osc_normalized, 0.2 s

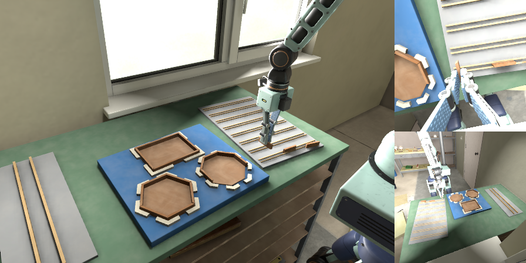R 410 -54 98, 0 0 -100, -11 -99 0, 5. Base. Camera -1 645 620, 61 -57 -55, -66 -75 4

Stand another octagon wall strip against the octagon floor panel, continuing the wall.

[-0.072, 0.327, -0.030, 0.012, -0.006, -0.526, 1.00, 0.000, 0.000, 0.000]
